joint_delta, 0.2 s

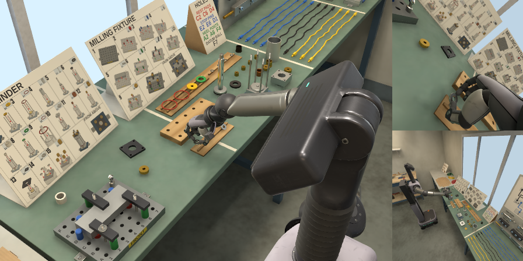R joints 123 66 33 81 -79 -30 11, 562 -407 889, 0 0 -100, 100 -3 0, 8, tips 14 24 91, 15 52 92, 5 36 55, -9 35 49. Torso joints 753. Base. Camera -36 445 1819, 44 -62 -65, -82 -57 -1

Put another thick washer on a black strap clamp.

R580457461630335466762492t500504498i501496498m500500500r500500500 B500500500
